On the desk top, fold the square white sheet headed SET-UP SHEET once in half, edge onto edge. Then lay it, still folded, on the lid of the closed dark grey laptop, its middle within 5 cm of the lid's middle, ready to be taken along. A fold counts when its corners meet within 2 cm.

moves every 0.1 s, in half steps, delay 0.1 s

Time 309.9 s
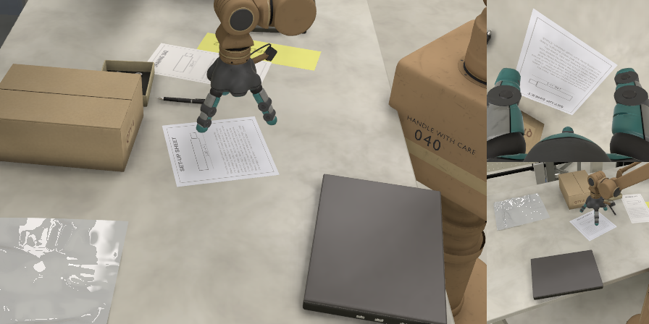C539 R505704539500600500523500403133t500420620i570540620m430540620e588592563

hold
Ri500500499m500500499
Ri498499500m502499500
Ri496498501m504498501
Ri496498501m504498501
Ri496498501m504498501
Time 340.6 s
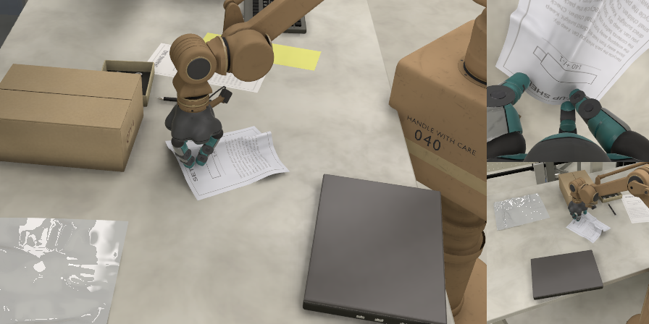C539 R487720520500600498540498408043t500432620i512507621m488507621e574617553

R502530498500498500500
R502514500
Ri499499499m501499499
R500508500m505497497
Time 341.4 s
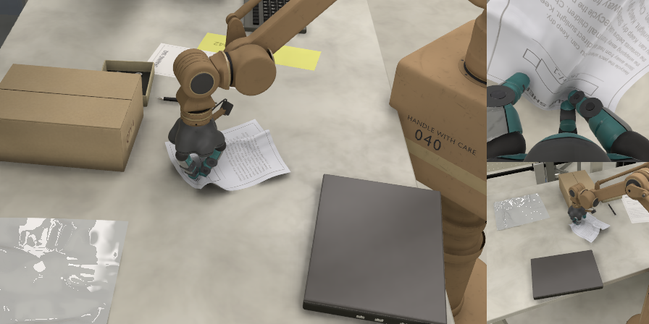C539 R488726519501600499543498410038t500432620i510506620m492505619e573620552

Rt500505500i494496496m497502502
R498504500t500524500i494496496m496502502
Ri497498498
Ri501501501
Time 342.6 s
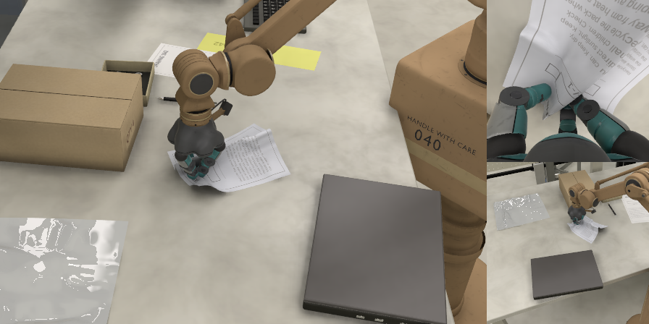C539 R488726519500600499543499410020t500461619i509505620m491505620e573620552

R500504500
hold
Ri502501501
R500504500
R500496500
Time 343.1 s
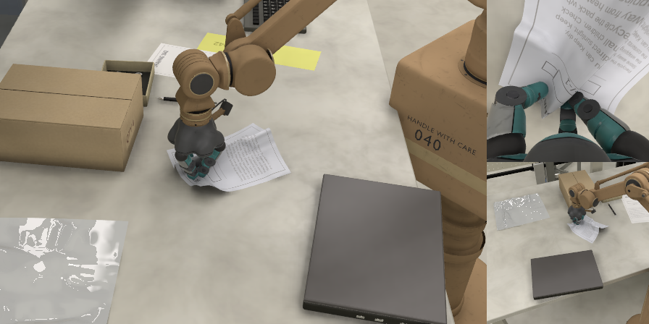C539 R488726519500600499543499410022t500458619i510506620m491505620e573620552

R500490500
R500490500
hold
hold
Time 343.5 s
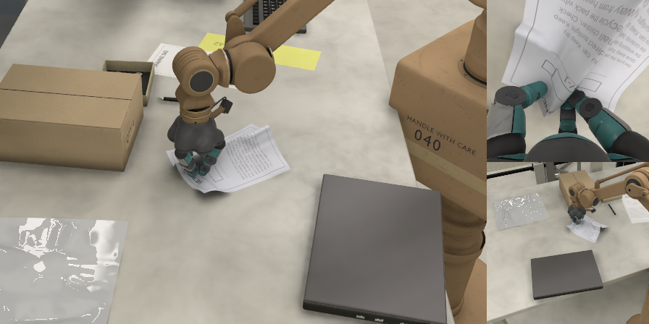C539 R488725519500600499543499410024t500457620i511506621m491505620e573619552

Rt500502500
Rt500516500
hold
Rt500516499
Rt500509499
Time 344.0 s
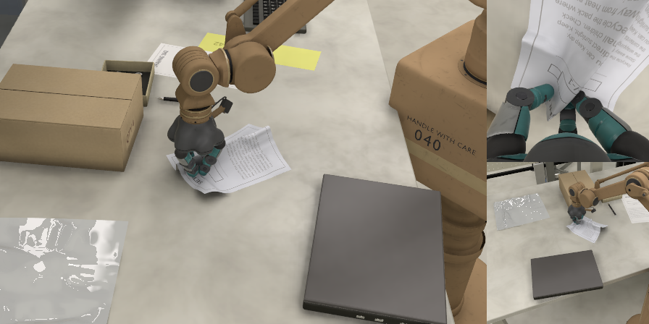C539 R488725519501600499543499410014t500471620i511507621m491505620e573619552

hold
hold
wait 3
R500488500496500498500
R500476502494500496500
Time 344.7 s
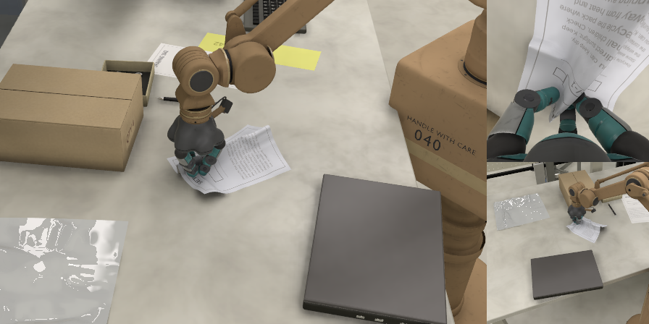C539 R488725519501600499543499410011t500475619i511507621m491505620e573619552

R500480502
hold
R500498500498500500500
hold
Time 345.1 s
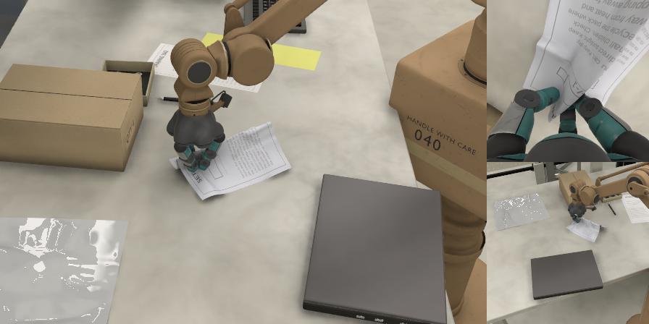C539 R488722519502600496543495410012t500475619i511507621m491505620e574617553

hold
hold
hold
R500500500t500511500
Rt500512499
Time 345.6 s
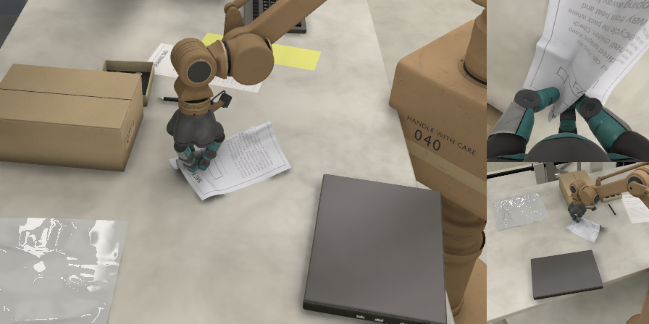C539 R488721519502600495543495410012t500475619i511507621m490506620e574617553

Rt500512499
Rt500511497
Rt500508498
Rt500504500
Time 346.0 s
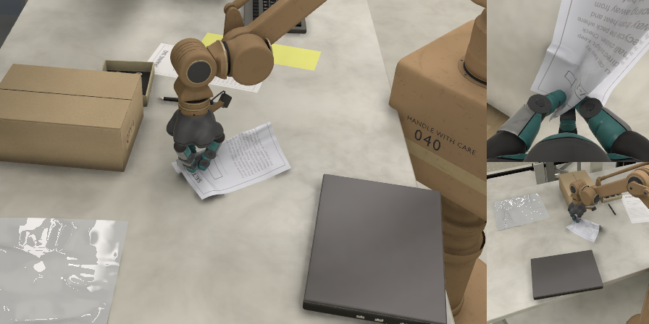C539 R488722519502600495543495410004t500488620i511507621m490506620e574617553

Rt500502500
hold
hold
Rt500498501
Rt500489503
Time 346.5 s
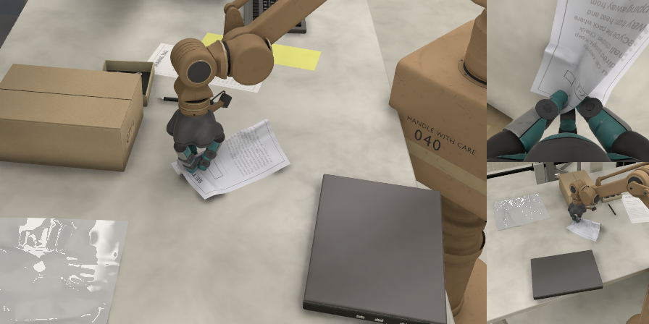C539 R488722519502600495543495410005t500488620i512507621m489506621e574617553

Rt500489503
Rt500488503
Rt500488501
Rt500488500
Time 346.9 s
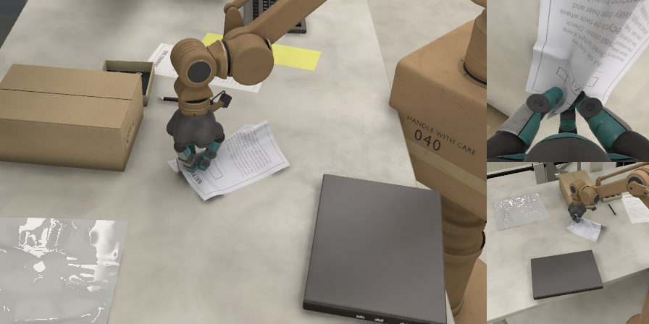C539 R488722519502600495543495410011t500479623i512507621m490506620e574617553

Rt500488499
Rt500488498
Rt500484499
Rt500482499
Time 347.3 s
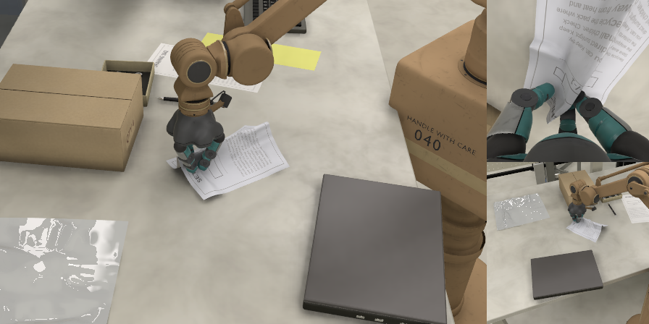C539 R488722519502600495543495410020t500464622i512507621m490506620e574617553

Rt500479498
Rt500481497
R502496500
R504476496504500502500
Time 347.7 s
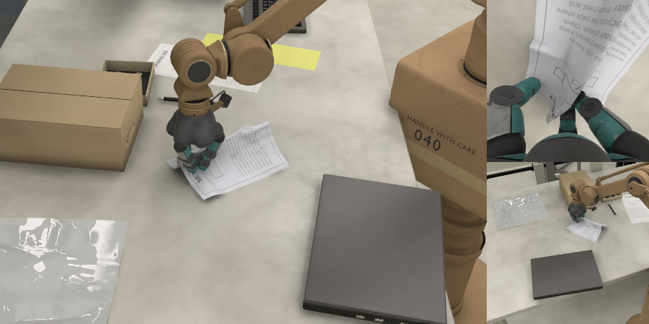C539 R488722519502600495543495410035t500441621i512507621m490506620e574617553

R508454493506500502500
R524444498506500504500
R541446507506500504500
R559462518
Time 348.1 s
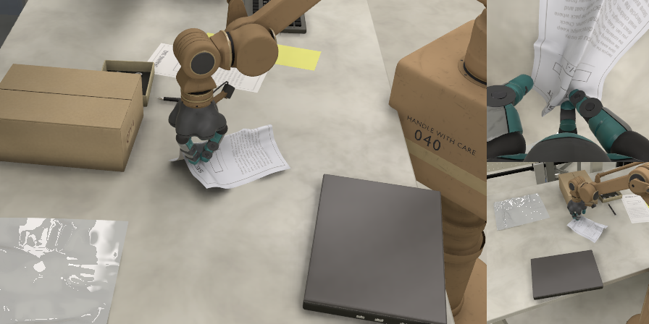C539 R491713519500600499543499410038t500437619i512507621m490506620e579608553

R568480526
R564492526
R552496523
R531498512
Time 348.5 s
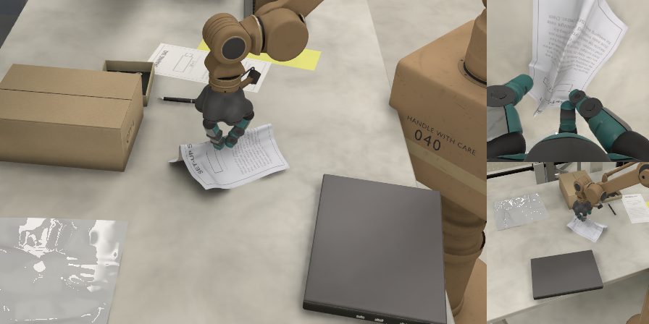C539 R504709523499600500543500410038t500437619i512507621m490506620e586598556

hold
hold
hold
R498526500500490500500
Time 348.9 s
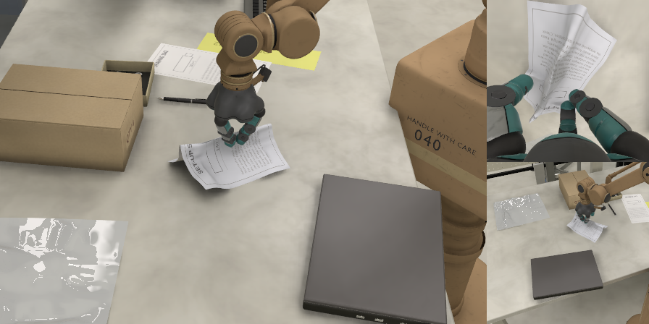C539 R506709524500600500543500410038t500437619i512507621m490506620e587597556

R498552498500482500500
R496560498500480500500
R498546498500484500500
R500524500
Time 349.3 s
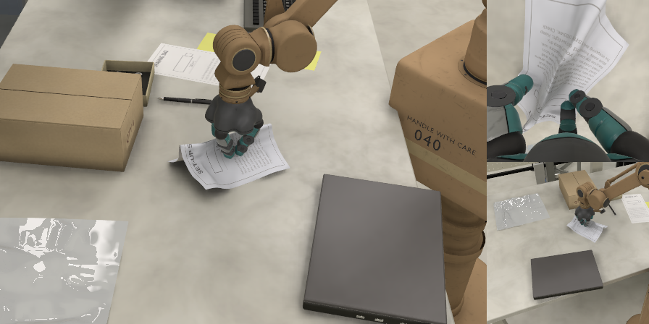C539 R505717524500600500551500414038t500437619i512507621m490506620e583602554

R502508500
hold
hold
Rt500511500
Rt500524501
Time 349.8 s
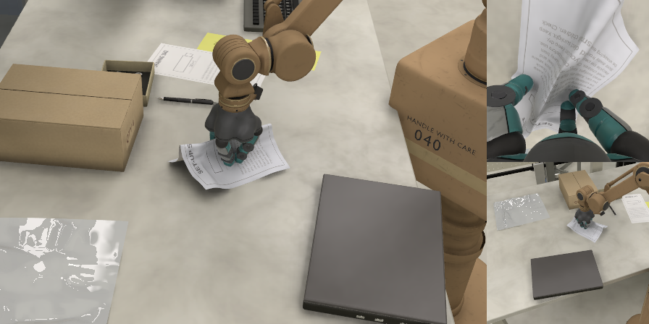C539 R506720524500600500554500416038t500437619i512507621m490506620e582604554

Rt500510506
Rt500511505
Rt500511504
Rt500512503
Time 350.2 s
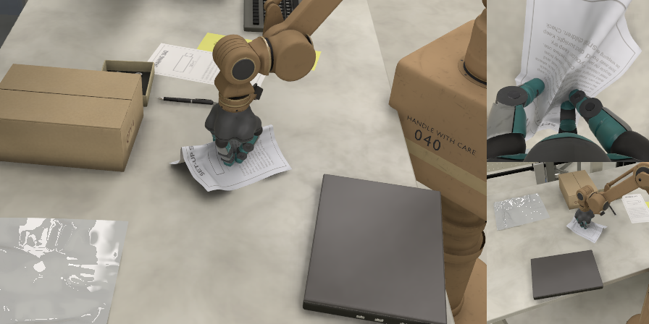C539 R506720524500600500554500416029t500451624i512507621m490506620e582604554

Rt500512502
Rt500512501
Rt500512499
Rt500517496
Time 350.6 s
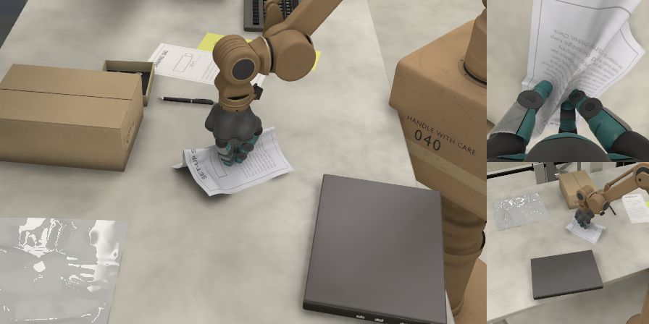C539 R506720524500600500554500416020t500465627i512507621m490506620e582604554

Rt500521493
hold
hold
hold
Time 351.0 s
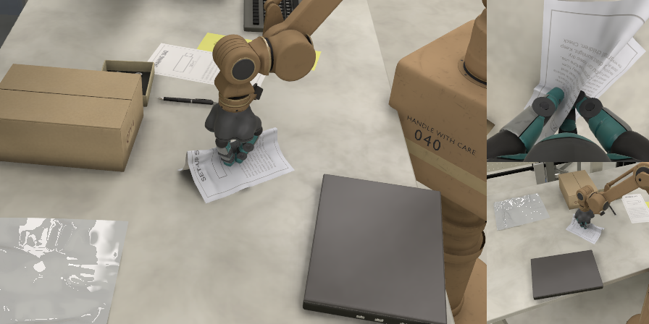C539 R506720524500600500554500416006t500485622i512507621m490506620e582604554

hold
hold
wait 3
R500480502
R500462502
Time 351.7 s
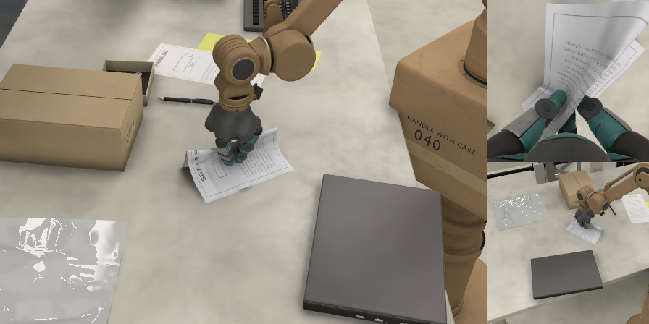C539 R506720524500600500554500416004t500487621i512507621m490506620e582604554

R500450502
R500450500
R500454500
R502460500
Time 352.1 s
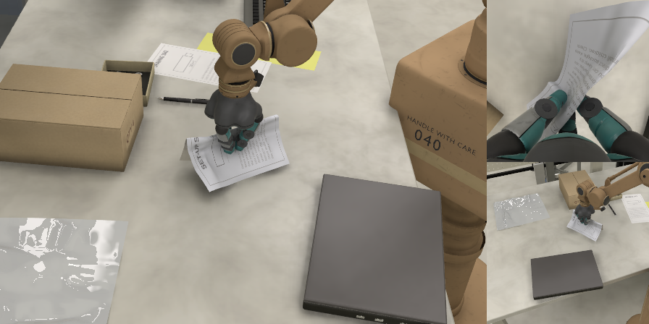C539 R505712524500600500554500416004t500487621i512507621m490506620e585599555

R502476500
R500490500
hold
hold
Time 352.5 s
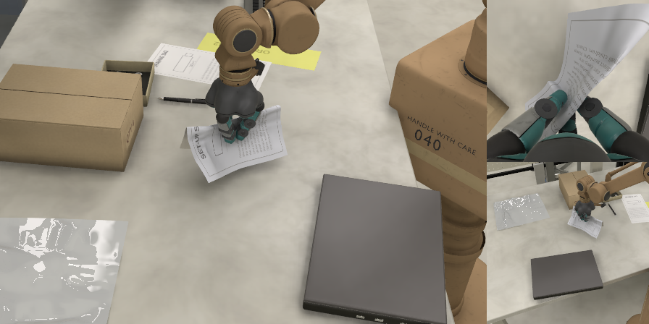C539 R505706524500600500554500416004t500488621i512507621m490506620e587596556

hold
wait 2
R502498498489500493500
R504496496479500485500
R504496494473500482500
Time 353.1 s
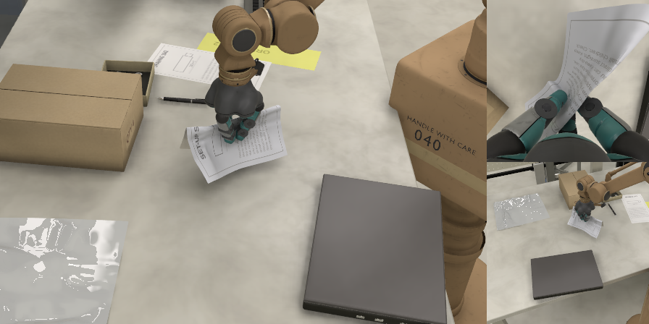C539 R506706524503600496554495416004t500488621i512507621m490506620e586596557

R505496492469500482500
R505496492469500480500
R505496492467498480500
R505496492467500480500
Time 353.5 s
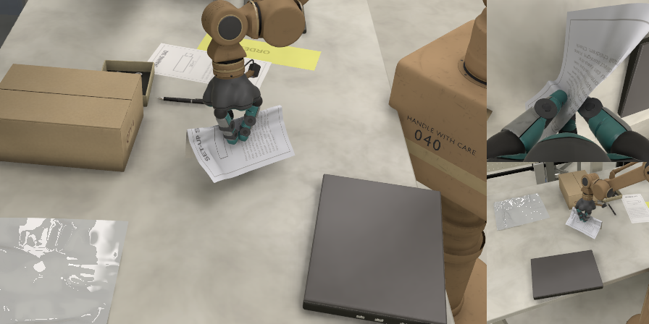C539 R507705522514596478552474419004t500488621i512507621m490506620e584598560

R505496492466500478500
R506496494468500478500
R504496494469500480500
R505496492467500480500
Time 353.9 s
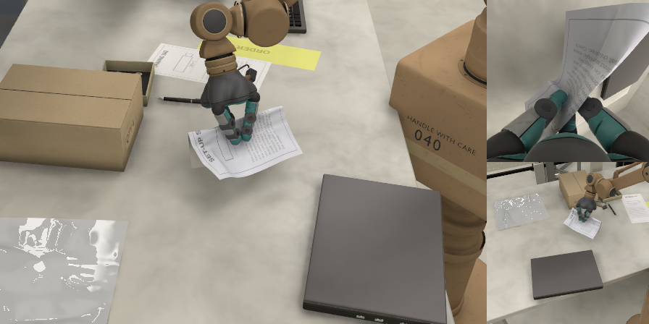C539 R508705520528586457547449428004t500488621i512507621m490506620e579603564

R505496492467500480500
R506498494471500482500
R504498496477500483500
R504498498485500489500
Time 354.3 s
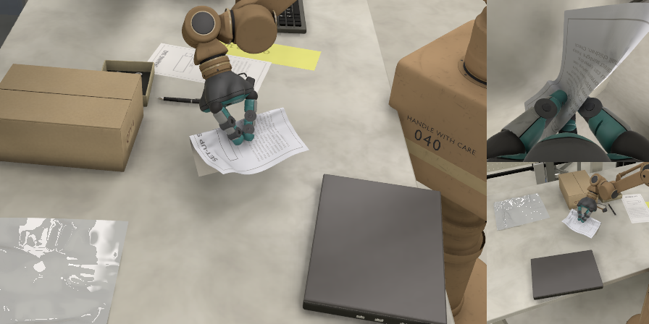C539 R509704518538570440538429441004t500488621i512507621m490506620e574609567

hold
hold
hold
R500500500
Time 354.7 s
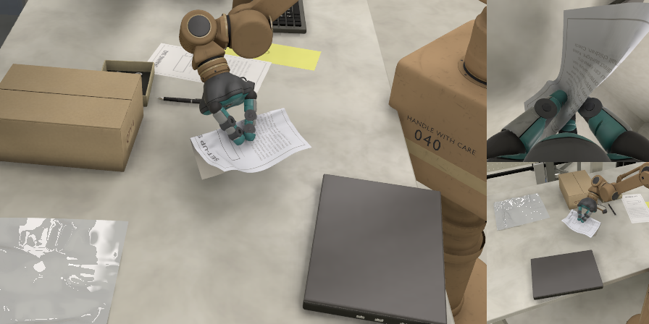C539 R509704518542564436535423446004t500488621i512507621m490506620e573612568

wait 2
R500500500498500500500
R500512500487500493500
R498526502479500487500
R491536513477500483500
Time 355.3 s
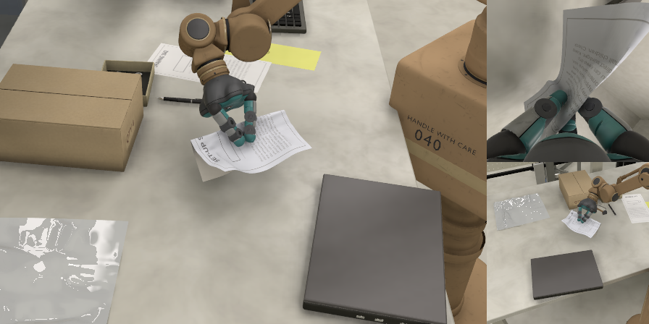C539 R510705518544559432532420450004t500488621i512507621m490506620e571614568

R486536525479500485500
R478532538485500491500
R473528544496500498500
R471528546504500504500
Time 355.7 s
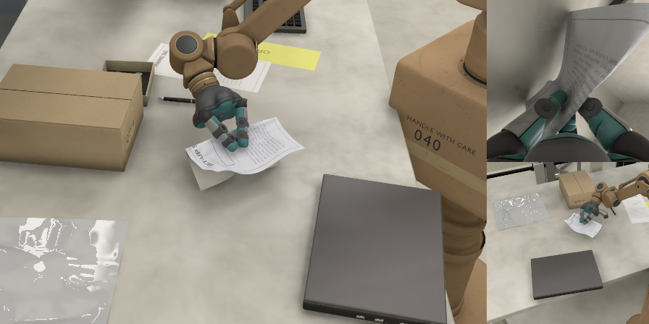C539 R505713525548547426525412460004t500488621i512507621m490506620e564629573

R473530542509500507500
R475534540515500509500
R476536538521500513500
R480534533521500513500
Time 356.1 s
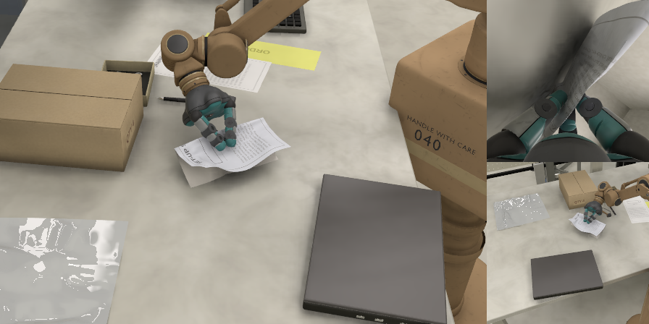C539 R500719532545555430530416454004t500488621i512507621m490506620e563633575

R484526527517500511500
R491516517511500507500
hold
hold
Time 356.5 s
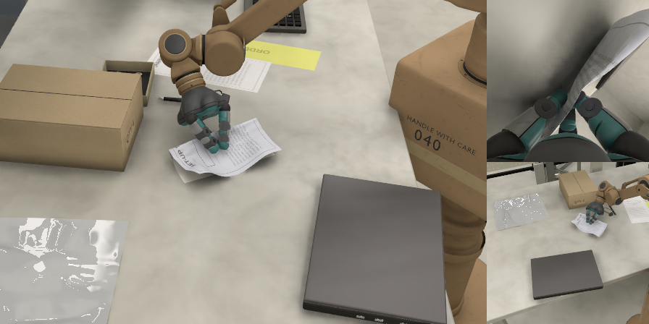C539 R497724537542564436535423446004t500488621i512507621m490506620e563634576

hold
Ri503502501m495503502
Ri507504503m493504503
hold
Ri512507505m493504503
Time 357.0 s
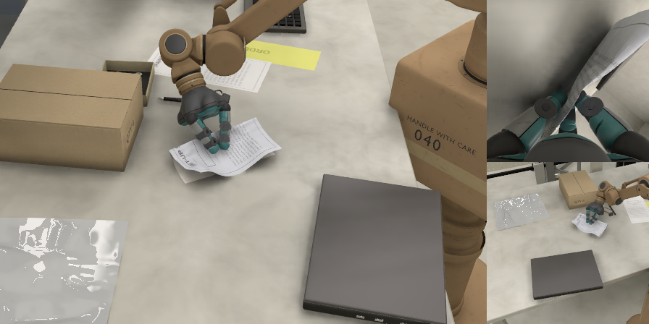C539 R497724537541564436535423446006t500488621i513507621m489507621e563634576

Ri512507504m493504503
Ri512507503m493504503
Rm493504503
Ri508504502m493504503
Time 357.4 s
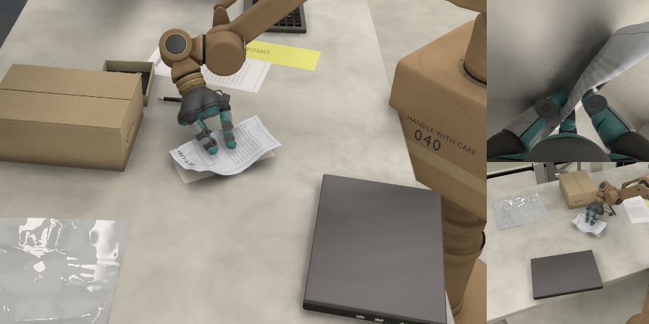C539 R497724537541564436535424446018t500489620i525514626m484509623e563634576

Rm493504502
Ri508504501m493504502
Ri508504501m493504502
Ri508504501m493504502
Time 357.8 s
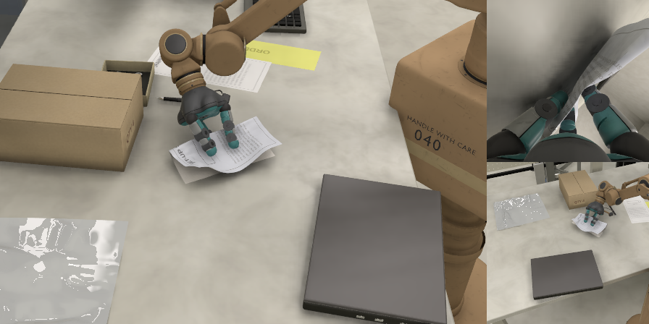C539 R497724537541564436535424446025t500489620i529517627m479512625e563634576

Ri508504501m493504502
Ri508504501m493504502
Ri507504500m493504501
Ri507504500m493504501
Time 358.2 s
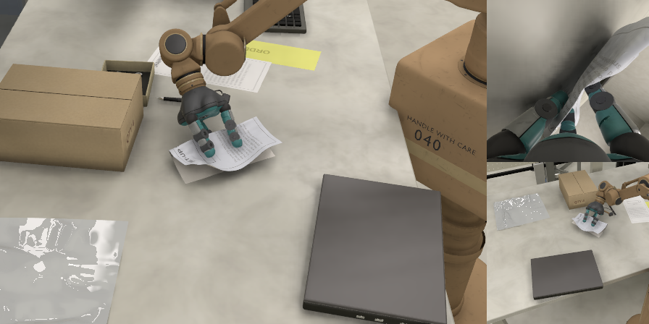C539 R497724537541564436535424446035t500489620i536521628m473516627e563634576

Ri508504500m492504501
hold
Ri508504500m492504501
Ri507504499m492504500
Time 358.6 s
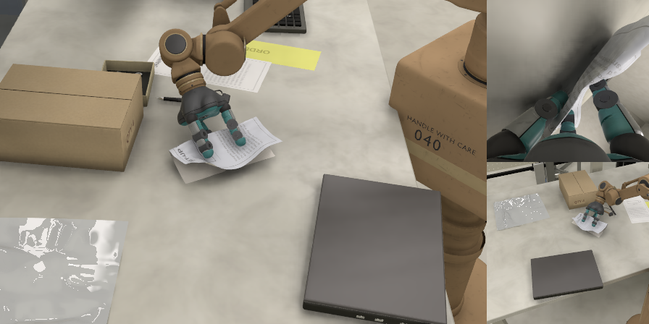C539 R497724537541564436535424446046t500489620i543525628m466520628e563634576

Ri507504499m493504500
Ri508504499m492505500
Rm489506499
Ri507504499m489506499
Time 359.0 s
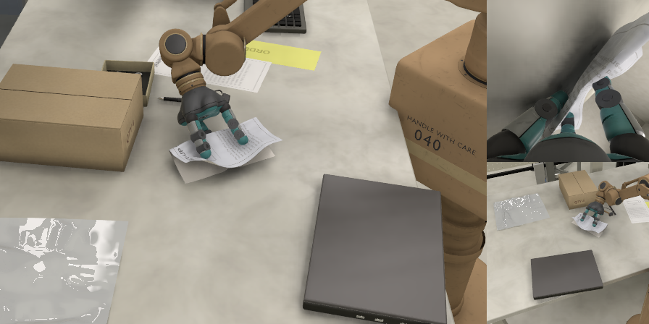C539 R497724537541564436535424446057t500489620i549528627m457525628e563634576

Ri507504498
Ri507504498m492504499
Ri507504498m492504499
Ri507504498m493504499
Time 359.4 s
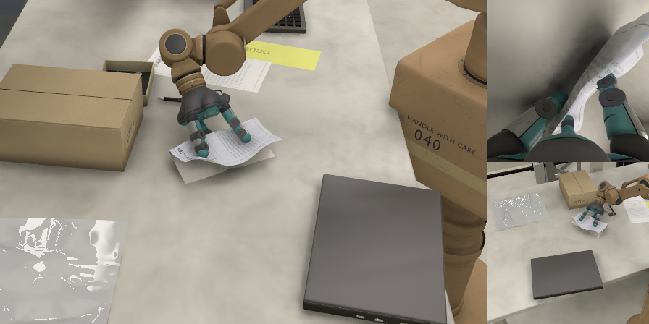C539 R497724537541564436535424446066t500489620i554531626m450529627e563634576

Ri507504498m493504498
Ri507504498m493504498
Ri507504497m493504498
Ri507504497m493504498
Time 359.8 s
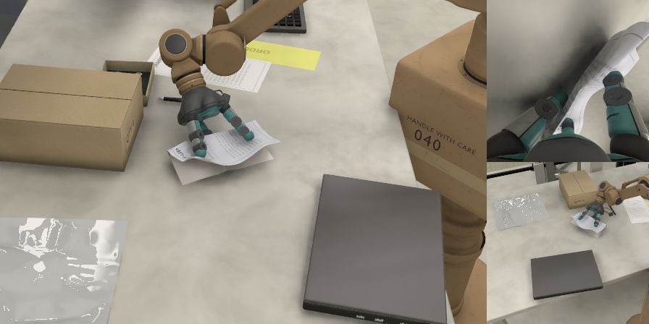C539 R497724537541564436535424446074t500489620i560534625m446531626e563634576

Ri507504497m493504497
Ri507504497m493504497
Ri507504496m493504497
Ri507504496m493504497
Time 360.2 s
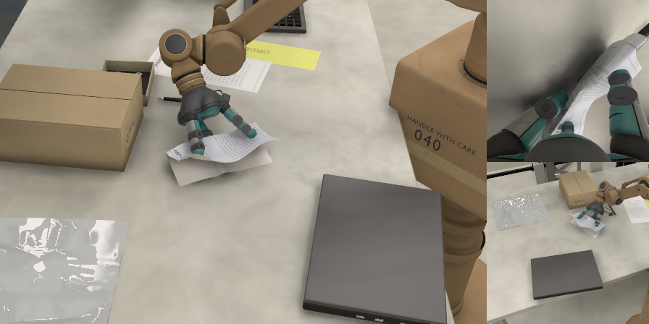C539 R497724537541564436535424446083t500489620i566538622m440535624e563634576

Ri507504496m493504497
Rm493504496
Rm493504496
Rm493504496
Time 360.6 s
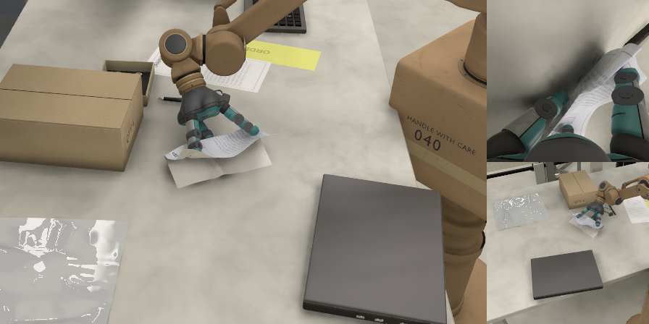C539 R497724537541564436535424446093t500489620i571541619m433539621e563634576

Rm493504496
Rm495503497
Rm498501498
hold
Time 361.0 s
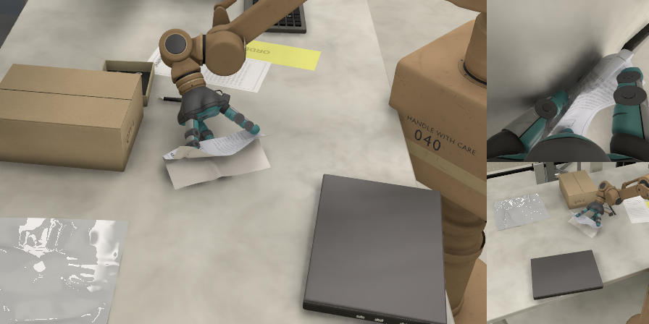C539 R497724537541564436535424446099t500489620i573542618m427542618e563634576

hold
hold
hold
hold
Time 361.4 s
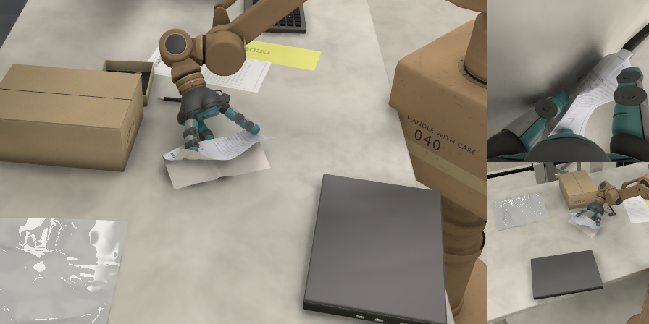C539 R497724537541564436535424446098t500489620i573542618m428542617e563634576

hold
hold
hold
Rm500500501
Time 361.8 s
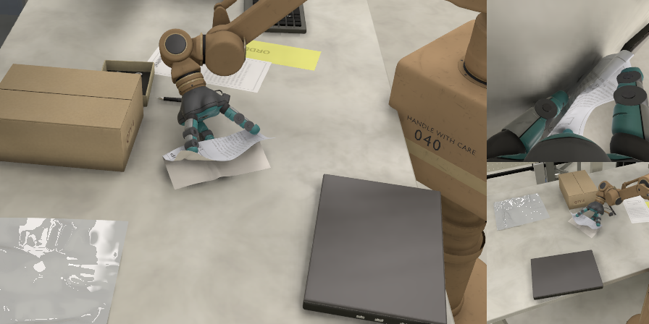C539 R497724537541564436535424446099t500489620i573542618m427542617e563634576

hold
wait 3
Ri501501499m499501499
Ri497498502m503498502
Ri484491508m516491508
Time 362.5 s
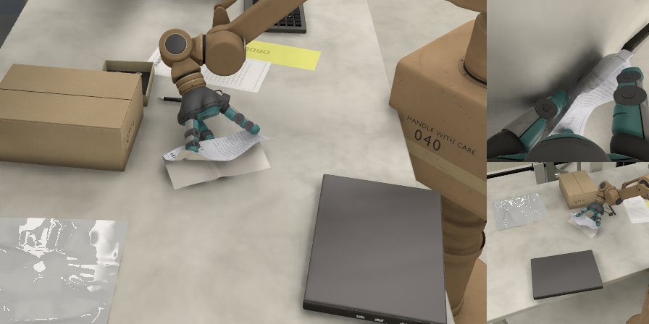C539 R497724537541564436535424446098t500489620i573542618m428542618e563634576

Ri489494506m511494506
Ri490494505m510494505
Ri490494504m510494504
Ri490494503m510494503
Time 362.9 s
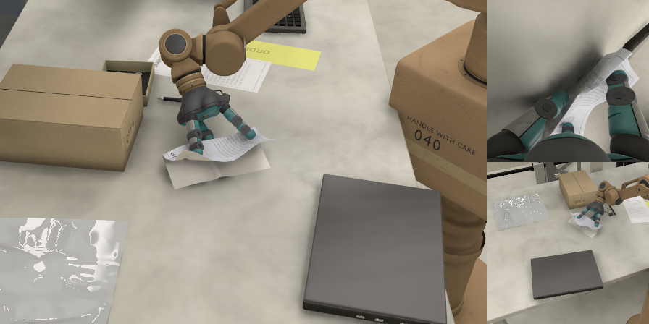C539 R497724537541564436535424446081t500489620i562536624m438536624e563634576

Ri490494503m510494503
Ri491495502m509495502
Ri493496502m507496502
Ri492495501m508495501
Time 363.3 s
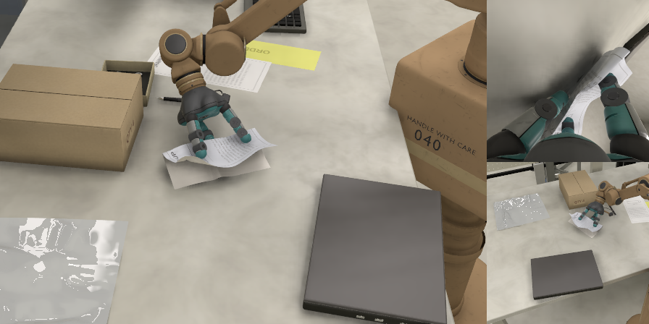C539 R497724537541564436535424446066t500489620i552530627m449530627e563634576

Ri492495501m508495501
Ri489494501m511494501
Ri489493500m511494500
Ri489494500m511494500
